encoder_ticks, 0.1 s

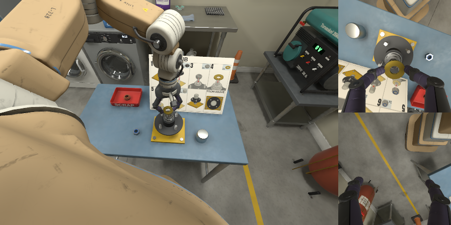R joints -12 131 18 118 -69 35 45, 298 -435 335, 0 0 -100, 0 100 0, 126, tips 0 -74 146, 0 74 147. L joints 109 33 -115 116 -71 8 132, 347 243 182, -1 0 -100, -79 61 1, 36, tips 0 27 146, 0 -26 146. Torso joints 566. Base. Head 36 54. Camera 75 42 628, 48 34 -81, 58 -81 0
1908,3543,2248,3385,1260,2448,2566,126,0,-74,146,0,74,147,3284,2428,741,3365,1244,2135,3555,36,0,27,146,0,-26,146,566,0,0,2048,2453,2663

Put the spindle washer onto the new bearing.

1908,3542,2248,3385,1260,2449,2565,126,0,-74,146,0,74,147,3274,2426,739,3360,1250,2123,3552,22,0,16,143,0,-11,142,567,0,0,2048,2453,2663
